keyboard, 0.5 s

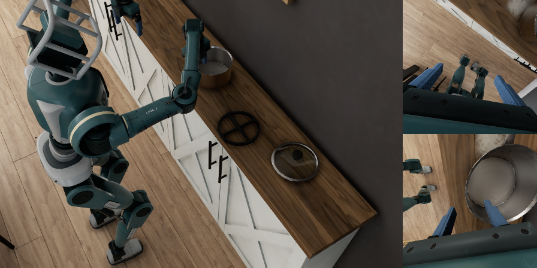R -20 1257 1285, 5 100 6, 76 -8 64, 61. L -292 1122 1366, 0 100 0, 77 0 -63, 110. Camera 2298, 0 80 60, 100 0 0

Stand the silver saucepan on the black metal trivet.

R> a1 f64 w4 x10
